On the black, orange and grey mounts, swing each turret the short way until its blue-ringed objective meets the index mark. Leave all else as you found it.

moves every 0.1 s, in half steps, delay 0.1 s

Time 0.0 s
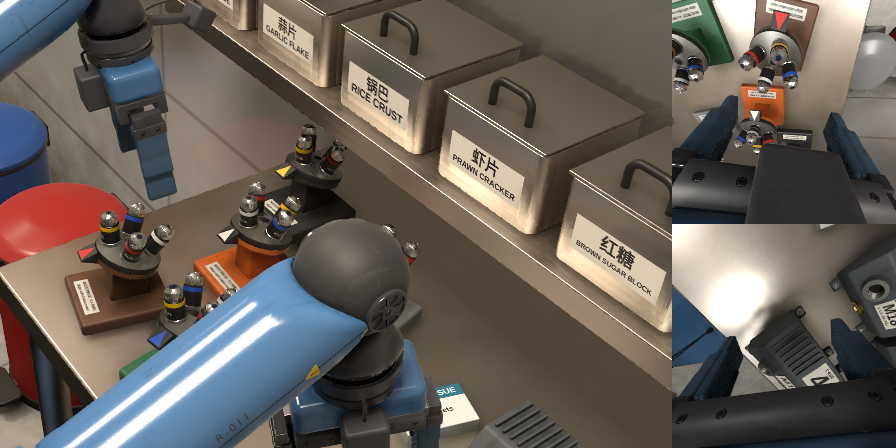C537 R515667387509599514597488520094e448629332 L461657474515599499458508591094e393625428

hold
L496494509503508497500
L492486525508522492500
L496488546518544484500
L507498566528568475500
L518510572539580473500
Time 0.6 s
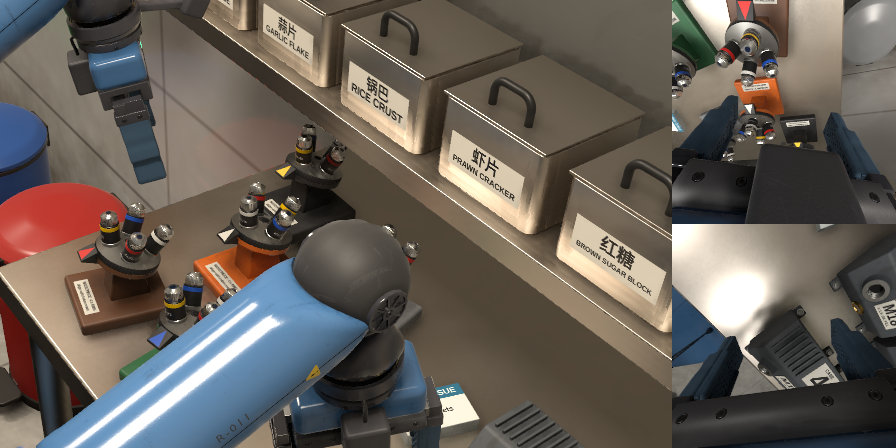C537 R515667387509599514597488520094e448629332 L461655484527596505490498600094e391625429

L527520565548584474500
L531526556553584477500
L534528549559580479500
L535528545562576480500
L534528544565570484500
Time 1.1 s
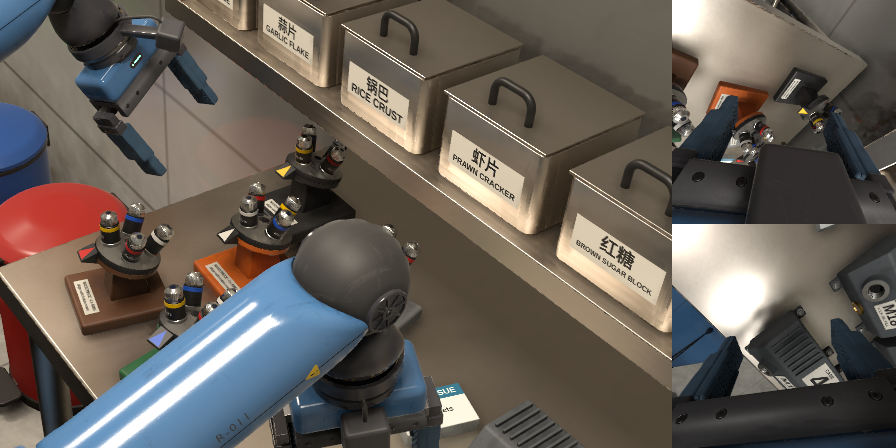C537 R515667387509599514597488520094e448629332 L468661498552584518551453572094e387626429

L534528544568564487500
L535530541568558487500
L538530540565550490500
L542532539561542493500
L540530534547530496500
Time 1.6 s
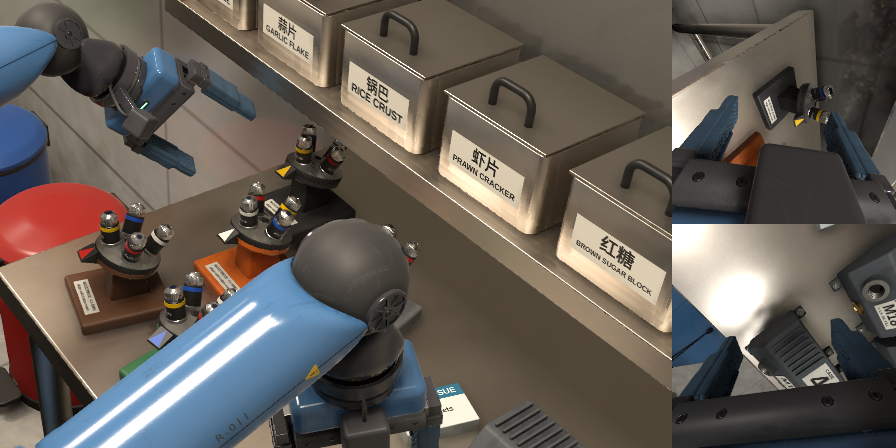C537 R515667387509599514597488520094e448629332 L478669510573563528566425497094e386626430

L532526522527514498500
L521516511512506498500
hold
hold
hold
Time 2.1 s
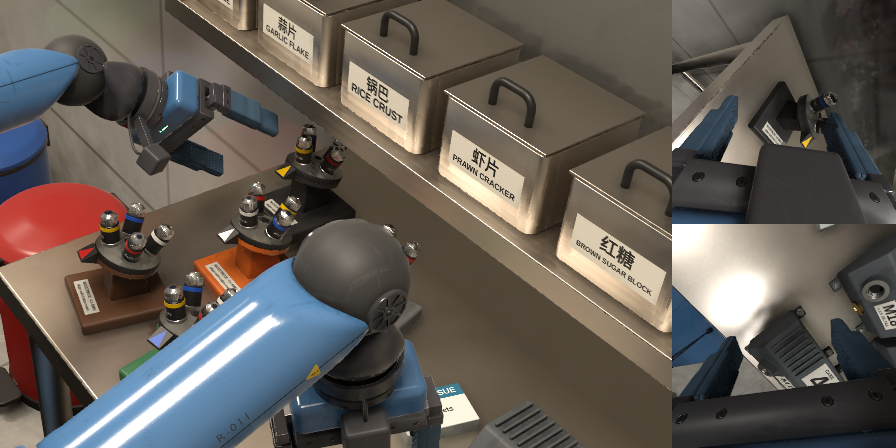C537 R515667387509599514597488520094e448629332 L484674515577556531563426476094e390623435

L503500499
L511506500
L519512501
L524512499
L528508494504502500500
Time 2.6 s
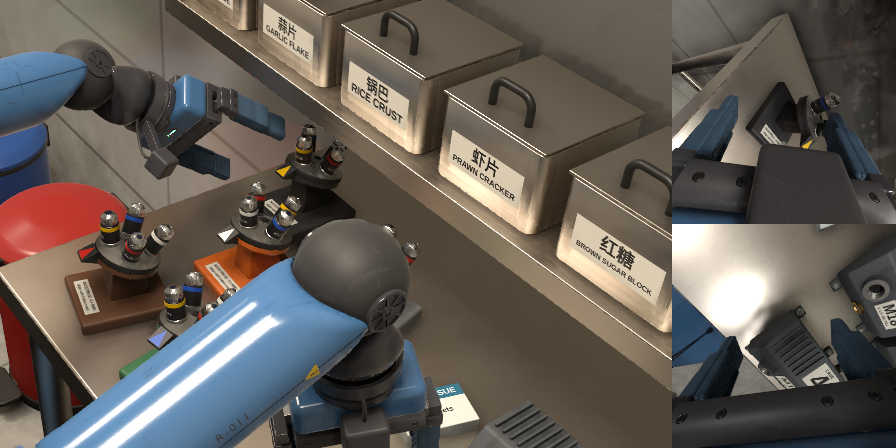C537 R515667387509599514597488520094e448629332 L486676515577556531563426477094e392622436

L525500491517510501500
L519496486532518500500
L521494487539522501500
L524494490538520503500
L526492496536518502500
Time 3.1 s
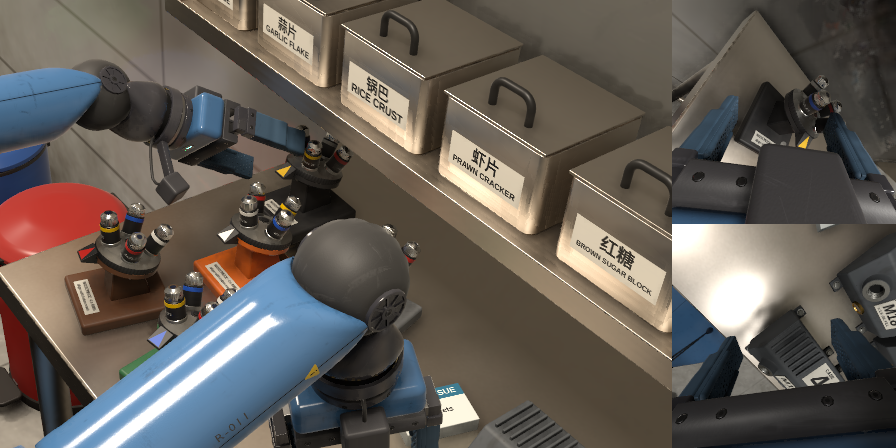C537 R515667387509599514597488520094e448629332 L493675512581549533559435451094e394622437

L525494497534516501500
L524494499530514502500
L522494500530514502500
L519494501530512502500
L518496503527510503500
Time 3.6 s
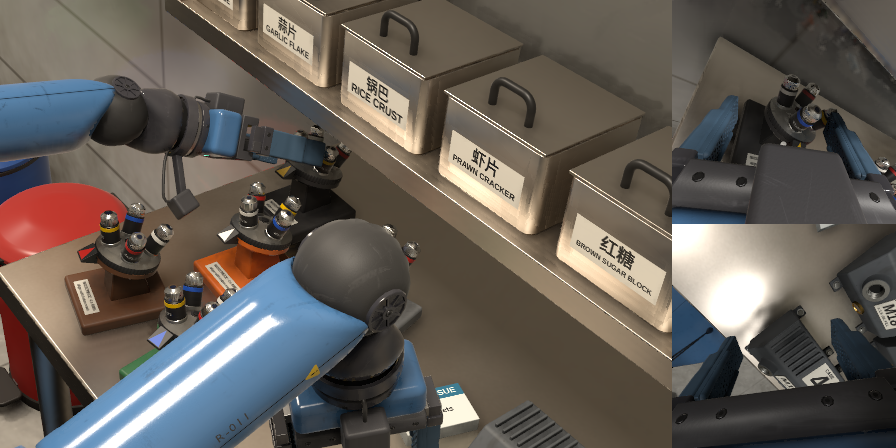C537 R515667387509599514597488520094e448629332 L500673512585539535550457425094e399619439

L518496503523510501500
L516496502522508500500
L512496503514506502500
L506498502508504501500
hold
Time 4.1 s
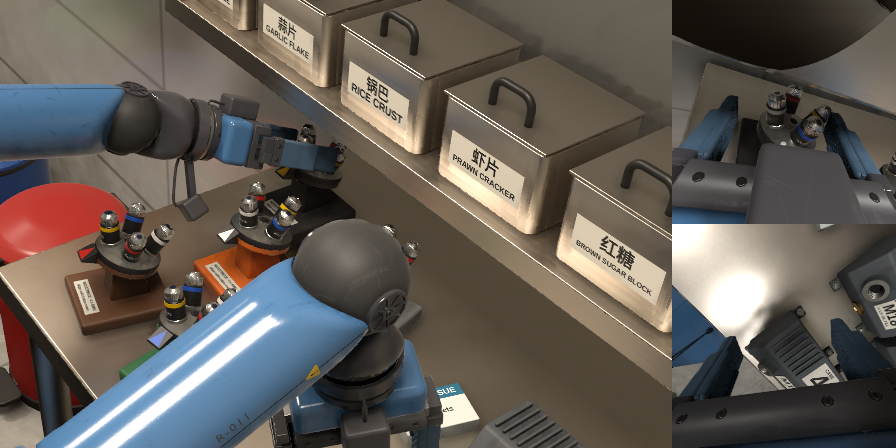C537 R515667387509599514597488520094e448629332 L504673513587535535546470416094e402617441

hold
hold
L495494496
L489488491500500500466
L469474485
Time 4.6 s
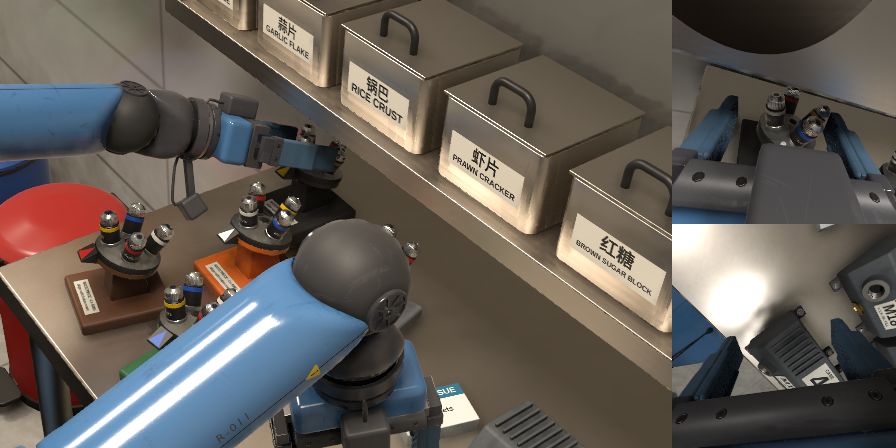C537 R515667387509599514597488520094e448629332 L503672513587534535545471416094e401617441

L448462485506502502500
L434468492528512516500
L433482505552524530500
L443494511568534539500
L455500514577540545500
